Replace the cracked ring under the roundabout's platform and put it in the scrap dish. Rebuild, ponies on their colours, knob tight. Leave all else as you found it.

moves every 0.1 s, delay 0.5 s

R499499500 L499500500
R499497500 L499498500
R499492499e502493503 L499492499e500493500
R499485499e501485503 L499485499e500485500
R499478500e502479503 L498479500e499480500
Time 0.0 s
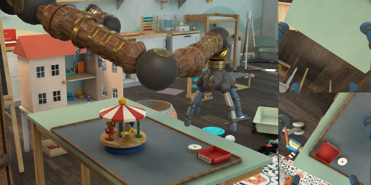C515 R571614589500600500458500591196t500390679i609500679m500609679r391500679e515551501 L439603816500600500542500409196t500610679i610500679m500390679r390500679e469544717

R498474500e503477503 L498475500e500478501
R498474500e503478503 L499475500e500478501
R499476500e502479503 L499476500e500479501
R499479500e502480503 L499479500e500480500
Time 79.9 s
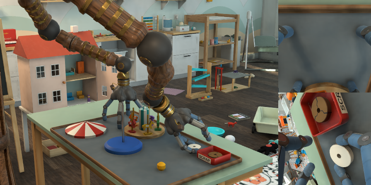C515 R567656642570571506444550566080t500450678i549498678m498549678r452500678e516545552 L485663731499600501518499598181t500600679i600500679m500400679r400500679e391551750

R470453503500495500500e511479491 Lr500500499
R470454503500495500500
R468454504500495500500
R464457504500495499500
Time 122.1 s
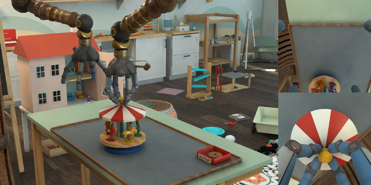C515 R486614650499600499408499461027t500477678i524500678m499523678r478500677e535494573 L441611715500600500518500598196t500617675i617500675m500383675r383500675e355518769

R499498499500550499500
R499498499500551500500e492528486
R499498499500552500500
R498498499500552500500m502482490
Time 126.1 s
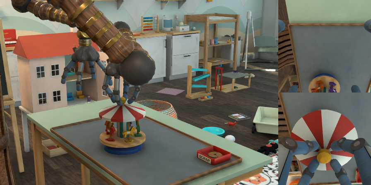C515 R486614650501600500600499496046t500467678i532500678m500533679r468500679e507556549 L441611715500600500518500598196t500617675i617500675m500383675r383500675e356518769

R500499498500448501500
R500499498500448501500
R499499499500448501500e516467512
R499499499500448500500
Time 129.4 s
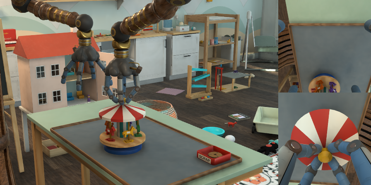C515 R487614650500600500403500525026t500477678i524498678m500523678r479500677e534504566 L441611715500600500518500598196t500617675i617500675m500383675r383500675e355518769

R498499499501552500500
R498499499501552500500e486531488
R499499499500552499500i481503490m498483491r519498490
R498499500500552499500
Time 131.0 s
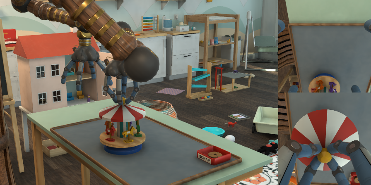C515 R486614650499600499594500467026t500477677i523499677m498522678r477499678e500563549 L441611715500600500518500598196t500617675i617500675m500383675r383500675e355518769

R499500500500516499500t500499500i501500500m499500500r499500500
Rm500501500
R500500499500500499500t500498500i501500499m500501499r498499500
Rt500497500i502500500m500501499r498499500
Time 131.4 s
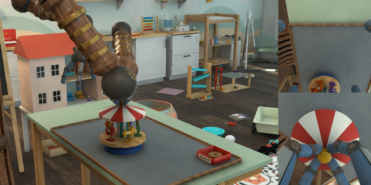C515 R486614650499600499539500408026t500477677i523499677m498522678r478499678e481576551 L441611715500600500518500598196t500617675i617500675m500383675r383500675e356518769

R499499499t500495500i505500500m500504499r495499500
R499499499t500493501i507501501m501509500r491500500
Rt500494501i507501501m501508501r493501500
Rt500496501m501505501
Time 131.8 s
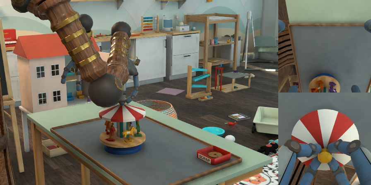C515 R486614650499600499515499401030t500476677i525499678m498525679r476499679e478578552 L441611715500600500518500598196t500617675i617500675m500383675r383500675e356518769

R500500499500498500500t500498501m501502501
R499499499500481500500r499501500
R499499499501459500500t500499500e535479492
R500499498501448500500
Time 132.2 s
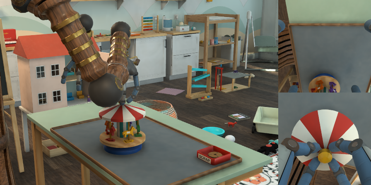C515 R486614650500600499515499401042t500470678i530499678m499531678r469499678e478578552 L441611715500600500518500598196t500617675i617500675m500383675r383500675e356518769

R500499498500446501500e544468494
R500499499500446501500
R500499499500446501500e539464499
R499499499500446501500
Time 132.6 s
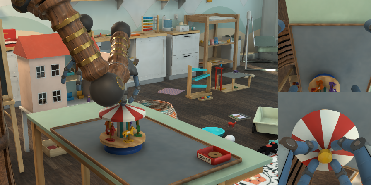C515 R486614650500600499536499407048t500467679i533499679m500534679r467500678e485574551 L441611715500600500518500598196t500617675i617500675m500383675r383500675e356518769

R499499499500446501500e534464503
R499499499500447501500
R500499499500447501500e529463505
R500499498500446502500
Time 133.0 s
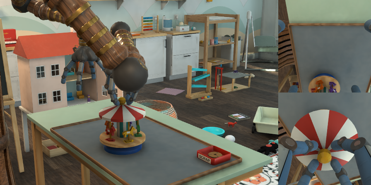C515 R486614650501600499593499463049t500466679i533499679m500534679r466500678e503559549 L441611715500600500518500598196t500617675i617500675m500383675r383500675e356518769

R500499499500446502500e524463508
R499499499501447501500
R499499499500448501500
R500499498500449501500e516467513
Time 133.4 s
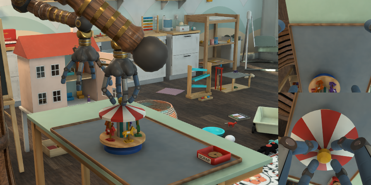C515 R486614650501600499590499544049t500466679i533499679m500534679r466500678e517543551 L441611715500600500518500598196t500617675i617500675m500383675r383500675e356518769

R500499499500449500500
R500499499500449500500
R499499499500449501500e510470514
R499499498500448501500
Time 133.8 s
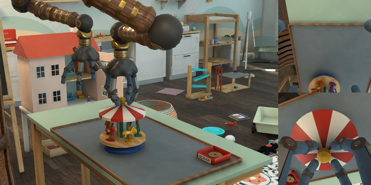C515 R486614650500600500529500596049t500466679i533499679m500534679r466500678e526528555 L441611715500600500518500598196t500617675i617500675m500383675r383500675e356518769

R500499498500448501500e508469515
R500499499500449500500
R499499499500449500500
R499499498500449501500t500504500i496501500m500496500r504500500e504474514
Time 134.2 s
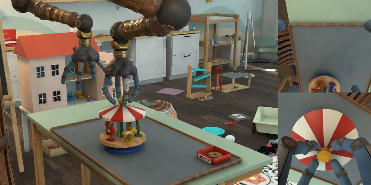C515 R486614650500600499453501588049t500466679i533499679m500534679r466500678e532514562 L441611715500600500518500598196t500617675i617500675m500383675r383500675e355518769

R500499499500450501500t500510500i490501500m500490500r509500500
R500499499500456500500t500506500i495500500m500494500r505500500e502477514
R500499499501474500500t500504498i493500497m500492497r507500497
Rt500509495i485500493m500485493r515500493
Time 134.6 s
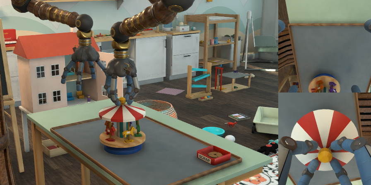C515 R486614650500600499404501528049t500466679i533499679m500534679r466500678e535502569 L441611715500600500518500598196t500617675i617500675m500383675r383500675e356518769

Rt500514493i478500489m500478489r521500490
hold
R499499499500505500500t500507497i486501493m500486493r511500495
R499499499500524500500t500506498i487501494m501488494r510500495
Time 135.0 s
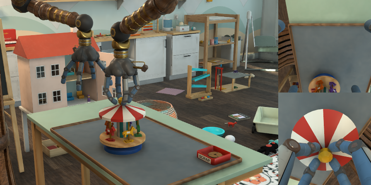C515 R486614650500600499408500460034t500474679i527500679m500527679r472500679e535492574 L441611715500600500518500598196t500617675i617500675m500383675r383500675e356518769

R499499499500542500500e499520487
R499499498500550500500t500508496i484501492m500486493r512500494
R499500498500551500500t500510494i482501490m500484491r514500492
R498500499500551500500t500511494i480501489m500482490r516500491e495527486
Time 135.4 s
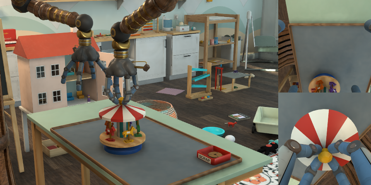C515 R486614650500600500409500459026t500478676i524500677m500523677r478500676e535493573 L441611715500600500518500598196t500617675i617500675m500383675r383500675e356518769

R498499499500551499500
R498499499500551499500r516501491
R498499499500551500500e492528487
R498499499500551500500
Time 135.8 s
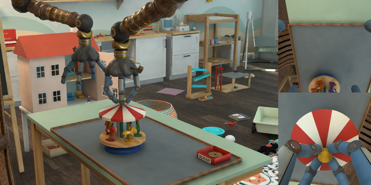C515 R486614650500600500402500520026t500478677i524499678m500523677r478500676e534504567 L441611715500600500518500598196t500617675i617500675m500383675r383500675e355518769

R497500500500551500500
R497499500501552500500
R497499500501553499500e485533488
R498500500500553499500
